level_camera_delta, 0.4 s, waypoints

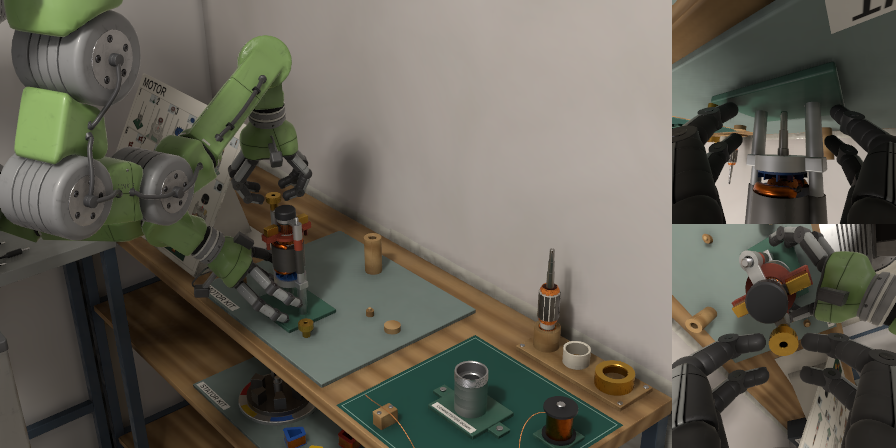R -143 722 1502, -4 99 15, -97 0 -24, 31, tips 19 -23 131, 18 23 130, -18 23 131, -18 -23 131. L -128 885 1456, 75 66 10, -13 0 99, 92, tips 18 54 147, 18 -54 146, -18 -54 147, -18 54 147. Base. Camera 927, -2 46 89, 100 5 0

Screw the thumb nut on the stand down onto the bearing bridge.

R488502490500399500501t500500500i500500500m500500500r500500500 L496514501502499502513t501503500i500490499m500499500r500500500 B500500500
